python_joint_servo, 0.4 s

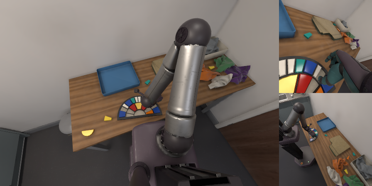R joints 8 46 31 141 65 -57 -11, 355 25 63, 0 0 -100, 74 -67 0, 36, tips 15 11 125, 15 82 125, 6 44 74, -10 40 66, -22 39 59. Torso joints 755. Base. Camera 7 155 803, 49 -4 -87, -7 -100 0
arm.servo_j([0.139, 0.798, 0.540, 2.470, 1.126, -1.000, -0.184])
arm.gripper.move(0.036)
arm.move_thumb(0.015, 0.011, 0.125)
arm.move_index(0.015, 0.082, 0.125)
arm.move_middle(0.006, 0.044, 0.074)
arm.move_ring(-0.010, 0.040, 0.066)
arm.move_little(-0.022, 0.039, 0.059)
torso.move(0.755)
base.move(0.000, 0.000, 0.000)

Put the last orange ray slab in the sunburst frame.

arm.servo_j([0.143, 0.797, 0.538, 2.471, 1.122, -0.997, -0.183])
arm.move_thumb(0.015, 0.012, 0.125)
arm.move_little(-0.021, 0.039, 0.060)
base.move(0.017, -0.076, -0.003)
